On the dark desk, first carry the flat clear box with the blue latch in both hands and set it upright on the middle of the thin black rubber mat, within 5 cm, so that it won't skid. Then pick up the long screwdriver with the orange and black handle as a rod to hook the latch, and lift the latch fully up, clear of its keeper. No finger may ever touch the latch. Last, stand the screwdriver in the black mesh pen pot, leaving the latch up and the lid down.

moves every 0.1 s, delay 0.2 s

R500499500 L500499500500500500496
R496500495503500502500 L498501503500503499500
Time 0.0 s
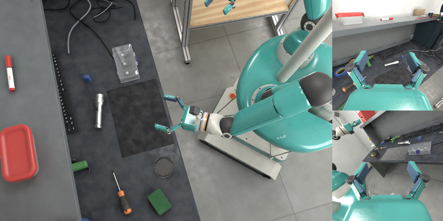C573 R546783452433512427436541565096e624716485 L490749327404507526527505596096e596695326

R488501489508500505500 L495504509500507496492
R481502483512500507500 L491506514499511494500
R477504479515501508500 L490506516498513494495
R476504478516501508500 L490507517498513494500
R475504478516501509500 L490508517497513493495
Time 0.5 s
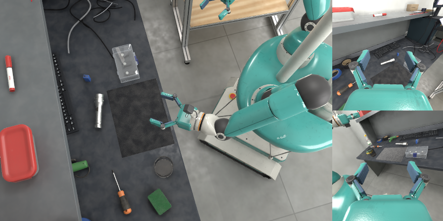C573 R540784446432517429433526570096e621715482 L487751332408513538539504592087e593695324

R475504479516501509500 L490508517496513493500
R475503480516501509500 L490508517495513493495
R475502484517501509500 L491508517494513494500
R475501487517501509500 L490508516494512494495
R476500491516500509500 L490508517493511494500
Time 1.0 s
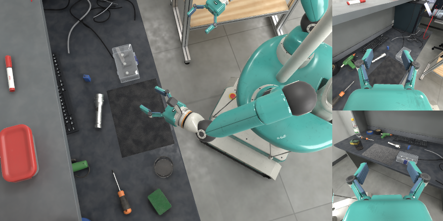C573 R526787434428526436433493574096e612714475 L481756342423528557560504580073e584697320

R476500494516500509491 L490508517491511494495
R475499498516501509500 L489508518490511495500
R475499500516501509481 L489508518490510495494
R475498503516501509500 L489509518490509495500
R476497506516501509476 L489509519489508496494
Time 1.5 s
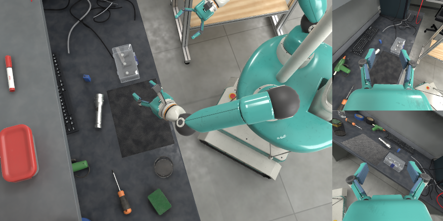C573 R512788431422532446437460566094e604714469 L475762351440546566577508564062e574700318

R476497508516501509500 L488509519488508497500
R476496510516501509491 L488509519487507498493
R475496512516501509500 L487510519486506499500
R475495514516501509487 L487510520486506500493
R476495515516500509500 L486510520486505501500
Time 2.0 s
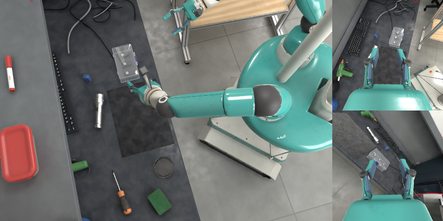C573 R498787435416533457447431550058e599717465 L468768362453564561586516549046e563704321

R476494516516500509486 L486510520486504502493
R476494516516501509500 L486510521486503503500
R476494516516501509486 L485510522485502504492
R476494516516501509500 L484510522486502505500
R476495517516501509489 L484510522487502506494
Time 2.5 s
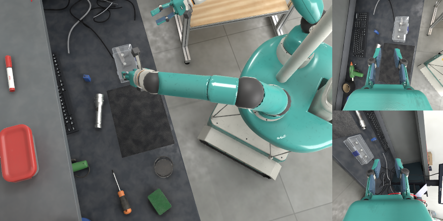C573 R484785444411531467460412525037e593721465 L460774374456577545589530536032e553707328

R477494515515501509500 L486510520488502506500
R480495513513501508500 L488508518489502506500
R487496509509501506500 L492505512493501505500
hold
hold
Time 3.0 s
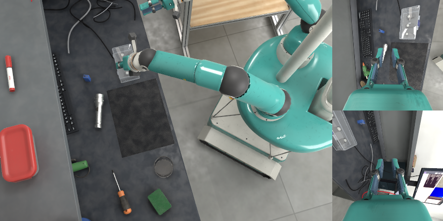C573 R472783452406525475475403500022e587728465 L452780385449581529586545524022e545712338

R501497499500500500500
hold
hold
L501497499
R501498500
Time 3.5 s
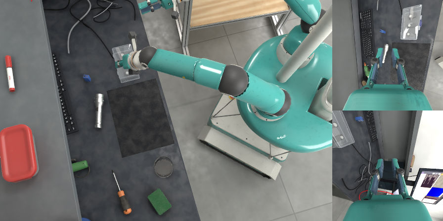C573 R471783452406524476476403498022e586729465 L452780385448581528585547523022e544712339

hold
hold
hold
R501499500 L500499500
R501502500e500503500 L500502500e499503500
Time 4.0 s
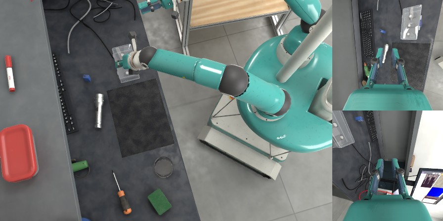C573 R471782452406524476476403498022e586729465 L452780385448581528585547523022e544712339

R501507499e500508500 L501506500e500508500
R500512499e500514500 L501512500e500514500
R500515500e500518500 L501516500e500518500
R501520500e499521500 L501520500e499520500
R501524500e498523501 L500524499e498521500
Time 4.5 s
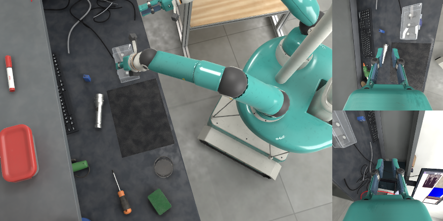C573 R471787452406524476476403498022e586732465 L452784385448581528585547523022e544715339

R500522500e499522500 L500522499e499521500
R500520500e499521500 L500520500e500521500
R501519499e500521500 L501519500e500520500
R501517499e500520500 L501517500e500520500
R501518500e500520500 L501518499e500520500
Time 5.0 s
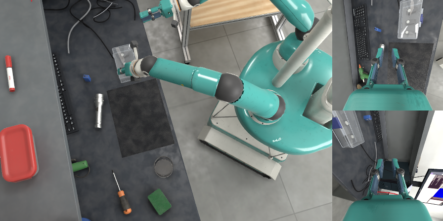C573 R471800452406524476476403498022e585744465 L452797385448581528585547523022e544727339

R501519500e500521500 L501519500e500520500
R501519500e500520500 L501518500e500521500
R500519499e500521500 L500519500e500521500
R500519499e500521500 L500519499e500521500
R501519500e500521500 L501520499e500521500
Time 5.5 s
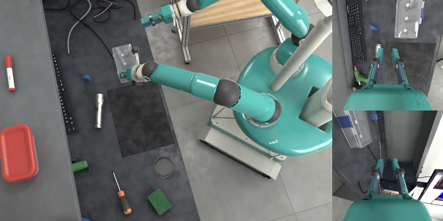C573 R471811452406524476476403498022e585755465 L452808385448581528585547523022e544738339

R501519500e500521500 L501519500e500521500
R501518500e500521500 L501518500e500521500
R500519500e500521500 L500519500e500521500
R500520500e499521500 L500520500e499521500
R500519500e500520500 L500519500e500520500
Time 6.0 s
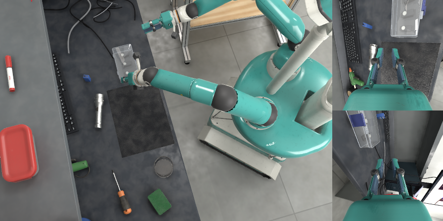C573 R471823452406524476476403498022e585767465 L452820385448581528585547523022e544749339

R501518500e500520500 L501518499e500520500
R501517499e500520500 L501517499e500520500
R501516499e501519500 L501516500e500520500
R500513500e502518499 L500513500e501519500
R500508500e501513500 L500508500e501514500
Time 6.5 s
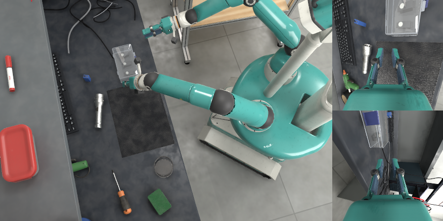C573 R471834452406524476476403498022e585778465 L452831385448581528585547523022e544761339

R501502500 L501503500
hold
hold
hold
hold
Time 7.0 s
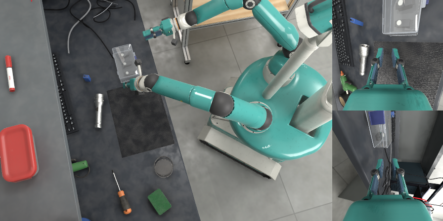C573 R471837452406524476476403498022e586783465 L452834386448581528585547523022e544766339

R492503499500498500500 L499502501
R482507498500495500500 L498507503499500500500
R473512498500493500500 L495513505
R468514498500491500500 L495515507499500500500
R468515498500491500500 L495515507499499500500
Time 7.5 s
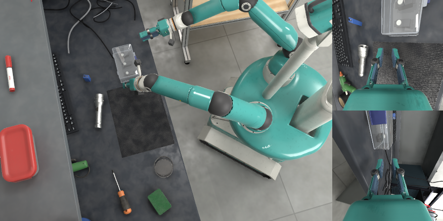C573 R466839452407524471476403497022e583787465 L451837386448581527585547523022e543767340

R472513499500493500500 L495515508499499499500
R479509498500495500500 L496511507
R485506496500497500500 L497507505
R488503494 L499504506
R490501492 L500501507
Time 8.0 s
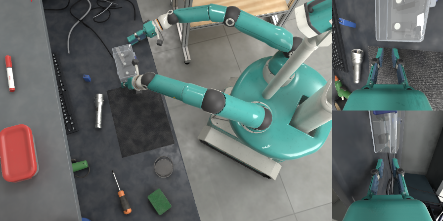C573 R451847451412524459476403494022e570811461 L448845390449582526586546523022e538772344

R494500491 L500500508
R498498492 L501499508
R500498492 L501498507
R501498493 L500498507
R501497494500499500500 L500496506
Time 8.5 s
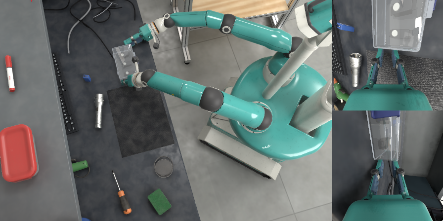C573 R447848447412524458476403494022e567820457 L448846395449582526586546523022e537773346

R501495493 L501494505
R501490492 L501489504
R501487492 L501485504
R501490492 L501488504
hold
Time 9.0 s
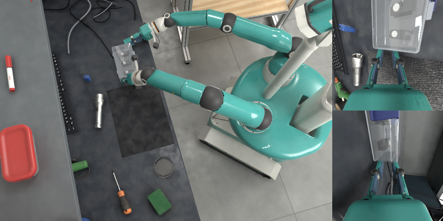C573 R447845447412524459476403494022e568818457 L448844395449582525586546524022e537773347

hold
hold
R505496485500497500500 L503496496
R508494476499495500500 L505494487501502501500
R512492465498494500500 L507490476501504501500
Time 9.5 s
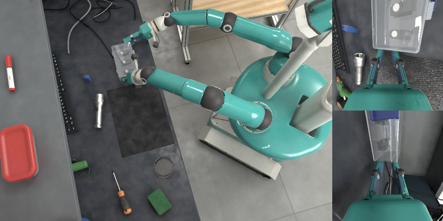C573 R447844447412524459476403494022e568817457 L448842395449582525586546523022e537772347

R514492457498493500500 L509490468501505500500
R517493451498491499500 L510492462501505500500
R519495448497491499500 L511494459501506500500
R519497446497491500500 L511496458501506501500
R519498446497491500500 L512497457501506501500
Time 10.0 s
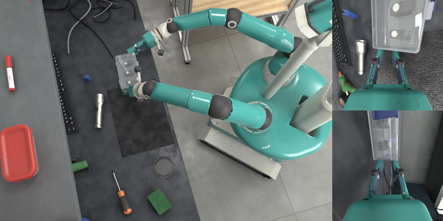C573 R454841429416523450476403495022e570805455 L452839377451582528587546518022e543768337

R519498446497491499500 L512498457501506500500
R519498446497491500500 L512498458501506500500
R519499446497491500500 L512498459501506500500
R518499449497491500500 L511499461500505499500
R515499456498492500500 L510500468500505499500
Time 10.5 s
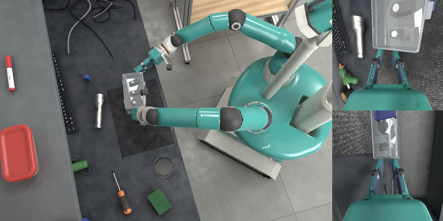C573 R463841404424520438476403498022e571797447 L457839352453582533588547509022e550764325

R512500464498494500500 L508500477501504500500
R509501472498495500500 L507501484501503500500
R508503477499496500500 L506503489
R506507482 L504507494501502499500
R504510486500498500500 L503510497
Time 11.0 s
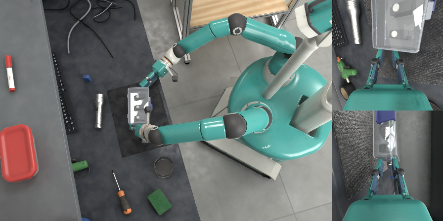C573 R469842387430518431476403500022e571795441 L461840336455582536588547504022e554764319

R502512489 L503512501
R501511492 L503511503
R501506494 L502507505
R501501494
hold
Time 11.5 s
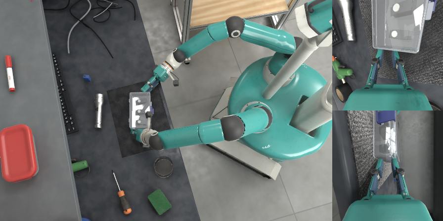C573 R470848384431518430475403500022e569798439 L461845333455582536588547503022e552766317

hold
R501499497 L501500502
R502498501 L500499498
R503497506 L499498493501501500500
R503495511 L498495489
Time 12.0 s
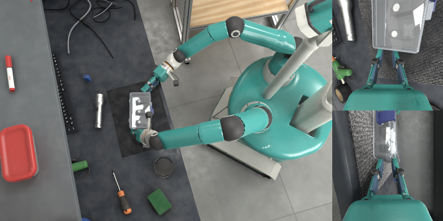C573 R471848385431518429475403500022e569798439 L461845333456582536589546503022e552766317

R503488510 L498490490
R502479506 L499485493
R502469504499500499500 L500477494500499500500
R502466504497500496500 L499469493499496500500
R502475501494501491500 L498467486498493499500
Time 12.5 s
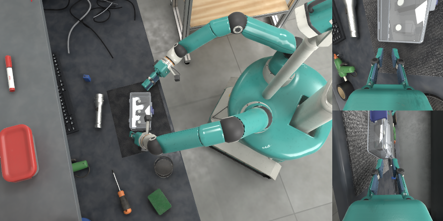C573 R472841389432518429475403499022e571794442 L460841328456582537589546503022e552767316

R502487498491502487500 L497471478498491499507
R501494496490502486500 L495481468498491499500
R501497496490502486503 L494490461498491499514
R501499495490502486500 L494497458498491499500
R501499495490502486500 L495500458498491499514
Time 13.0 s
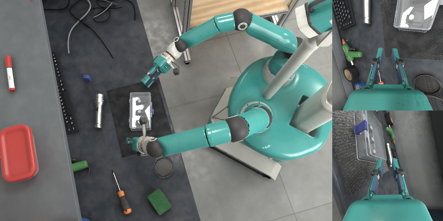C573 R472832388434521428457411514022e575788442 L459827316453584528588545514024e555764316

R502499495490501485500 L495500459498492499500
R502498495490501485500 L494500459498492500506
R501498495491502486500 L494500458498491500500
R501498495491502486500 L495500458498491499506
R502498495490502485503 L495500458498492499500
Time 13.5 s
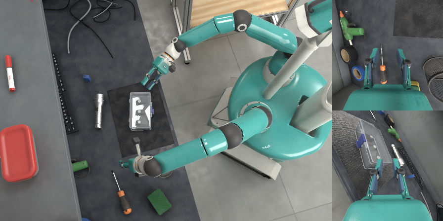C573 R473832386438525426435431531025e574789441 L455827293450585517585545526048e551770311

R502498496490502485500 L494500459498492500506
R501498496490502486500 L494500460498492500500
R501499495490502486500 L495500463498493499503
R502499495490502485500 L496500470498494499500
R502498495490502485500 L497499478499495500500
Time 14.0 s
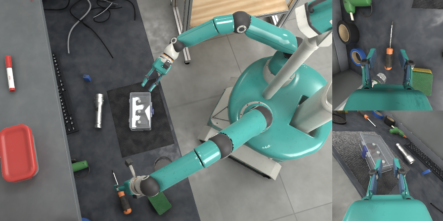C573 R474832383442527423421458545028e574790440 L452828271450586507581544538060e544781304

R501498496490502486500 L499498488
R501498495490502486500
R502498496491502487500 L500499500499500500500
R501498497493501489500
R501499498496500494500
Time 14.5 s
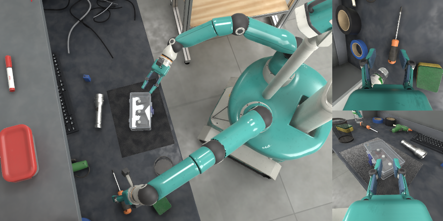C573 R474832381447528420416490553028e572792438 L451828263450587503579544542061e539791300

hold
L500498500
R500498500500501500500
hold
R501498499500500500500
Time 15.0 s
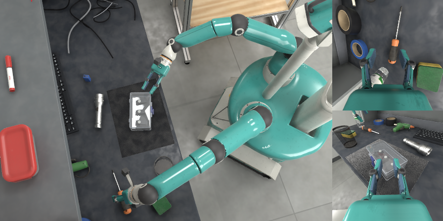C573 R474832380448527419416500554028e572793438 L451828263450587502579545541061e539790301

hold
R500499500
L500503500500500500497
L500510500501500500500
L500519500
